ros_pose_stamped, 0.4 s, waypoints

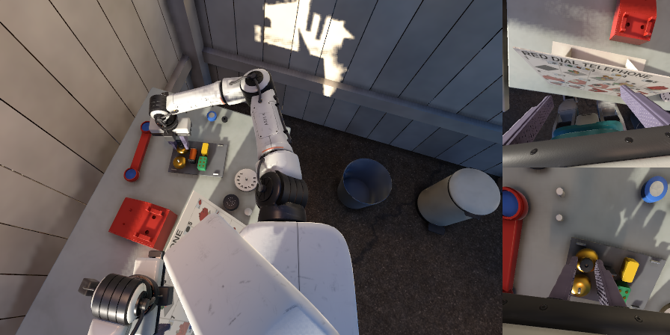R 391 -533 44, -1 0 -100, -100 -1 1, 34. L 303 -33 318, 0 0 -100, 0 -100 0, 128. Base. Camera 103 -60 1058, 2 -36 -93, -100 -3 -1
right_pose: {position: {x: 0.3915, y: -0.5330, z: 0.0445}, orientation: {x: 0.710, y: -0.704, z: -0.003, w: 0.001}}
right_gripper: {position: 0.0335}
left_pose: {position: {x: 0.3026, y: -0.0326, z: 0.3180}, orientation: {x: 1.000, y: 0.000, z: 0.000, w: 0.000}}
left_gripper: {position: 0.1280}
base: {forward: 0.0000, left: 0.0000, turn_left: 0.000}

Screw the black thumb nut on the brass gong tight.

right_pose: {position: {x: 0.3913, y: -0.5330, z: 0.0445}, orientation: {x: 0.944, y: -0.329, z: -0.001, w: -0.002}}
left_pose: {position: {x: 0.3024, y: -0.0328, z: 0.3179}, orientation: {x: 1.000, y: 0.000, z: 0.000, w: 0.001}}
base: {forward: 0.0001, left: 0.0000, turn_left: 0.000}
